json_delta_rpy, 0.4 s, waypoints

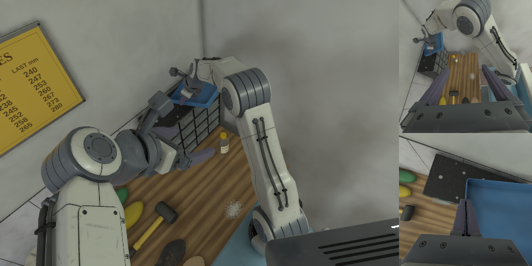R 827 -411 385, 49 -1 -87, 17 -98 10, 2. L 492 -123 695, 7 -73 -68, -100 -7 -3, 80. Camera 274 71 1087, 43 -44 -78, -77 -64 -6

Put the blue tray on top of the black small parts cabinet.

{"right": {"position": {"x": 48.8, "y": 11.1, "z": -18.8}, "rotation": {"roll": 6.9, "pitch": -13.3, "yaw": -8.1}, "grip": 0.00}, "left": {"position": {"x": -0.1, "y": 0.0, "z": 0.0}}}
